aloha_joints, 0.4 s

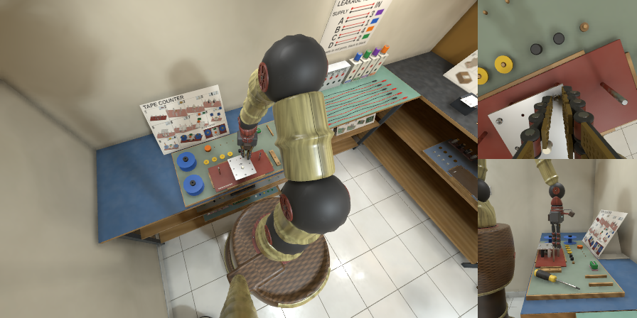R joints 14 5 41 108 0 26 -167, 448 -104 901, 0 0 -100, -46 -89 0, 13. Torso joints 254. Camera 34 160 1728, 43 -23 -87, -47 -88 0
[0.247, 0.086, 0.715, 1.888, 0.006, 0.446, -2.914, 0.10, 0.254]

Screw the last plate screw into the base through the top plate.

[0.248, 0.087, 0.714, 1.887, 0.007, 0.449, -2.915, 0.05, 0.254]
